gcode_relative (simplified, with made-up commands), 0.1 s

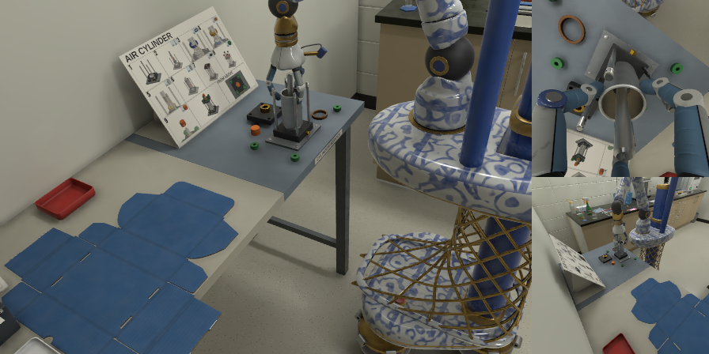R 435 135 951, -1 0 -100, -3 100 0, 52, tips 0 -32 146, 31 17 146, -29 17 146. Base. Camera -215 1106 1580, 49 -62 -61, -82 -56 -10

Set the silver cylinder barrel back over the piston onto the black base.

G91 G1 X0.2 Y0.2 Z-2.8 A0.0 B0.0 C0.0 S36.9
